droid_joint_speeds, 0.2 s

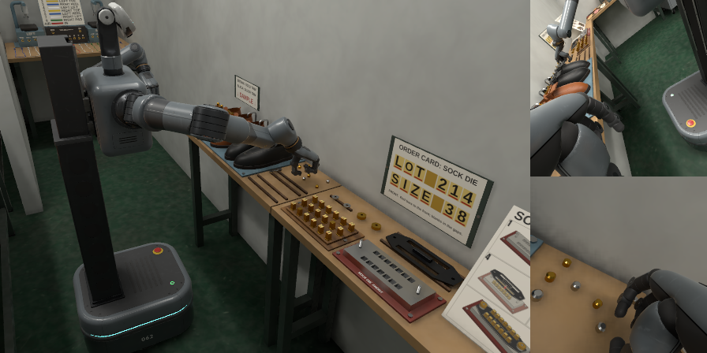R joints 69 87 -89 110 51 -46 74, 617 -355 789, 0 0 -100, 97 -23 0, 12, tips 17 26 107, 26 66 109, 6 44 75, -13 40 66. L joints -43 55 62 129 120 -104 -67, 250 441 876, 2 0 -100, -21 98 0, 45, tips 17 -4 124, 27 -88 125, 6 -44 75, -13 -40 66. Torso joints 508. Base. Camera -140 -1425 1485, 42 77 -48, 88 -47 3

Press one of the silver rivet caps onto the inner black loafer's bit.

[-0.01, -0.01, 0.00, -0.01, -0.01, 0.00, 0.01, 0.87, 0.000, 0.000, 0.000, 0.000, 0.000, 0.000, 0.000, 0.000, 0.000, 0.000, 0.000, 0.000, 0.00, 0.00, 0.00, 0.00, 0.00, 0.00, 0.00, 0.53, 0.000, 0.000, 0.000, 0.000, 0.000, 0.000, 0.000, 0.000, 0.000, 0.000, 0.000, 0.000, 0.000, 0.000, 0.000, 0.00]
